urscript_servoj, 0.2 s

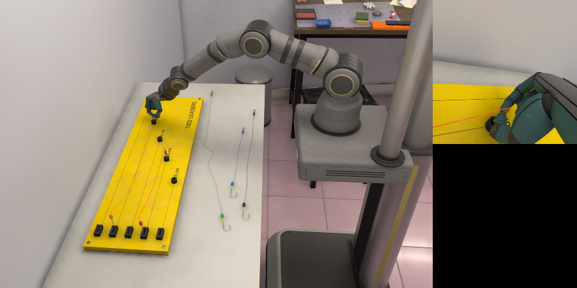R joints 12 64 -3 66 -23 12 56, 674 -151 49, 18 18 -97, 74 -68 1, 0, tips 15 30 89, 16 45 91, 6 38 53. Torso joints 590. Base. Camera 286 1091 935, 10 -77 -63, -99 -10 -4
servoj([0.2082, 1.1150, -0.0583, 1.1480, -0.3949, 0.2084, 0.9733])
rq_move(255)
set_thumb([0.015, 0.030, 0.089])
set_index([0.016, 0.045, 0.091])
set_middle([0.006, 0.038, 0.053])
set_torso([0.590])
set_base([0.000, 0.000, 0.0000])

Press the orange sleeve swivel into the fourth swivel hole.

servoj([0.2048, 1.1384, -0.0621, 1.1360, -0.3943, 0.2081, 0.9773])
rq_move(253)
set_thumb([0.017, 0.047, 0.080])
set_index([0.020, 0.029, 0.080])
set_middle([0.006, 0.038, 0.052])
set_base([0.000, 0.000, 0.0001])
